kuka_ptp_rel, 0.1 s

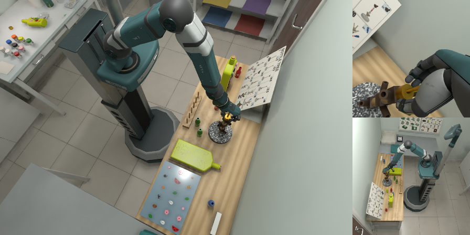R joints -2 47 113 -13 -5, 587 30 260, -7 -5 -100, 99 10 -7, 33, tips 15 22 124, 21 70 125, 4 70 125. Torso joints 858. Base. Camera 550 -421 1163, -21 35 -91, 91 41 -6

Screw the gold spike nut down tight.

PTP_REL {A1 -0.71, A2 0.22, A3 1.69, A4 -4.42, A5 -10.58}
GRIP(32.6)
SET_thumb({thumb_x 0.0, thumb_y 0.9, thumb_z 0.2})
